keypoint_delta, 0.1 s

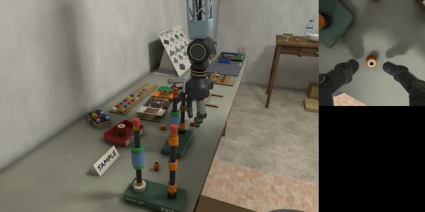R 136 459 847, -3 100 6, -26 -6 96, 44, tips 0 -37 176, 30 124 157, 0 31 178, -30 125 157. Camera 499, 0 43 90, 100 0 0

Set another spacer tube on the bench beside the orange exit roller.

R500499500499499505501500496t500503500i500501499m500501500r500499500
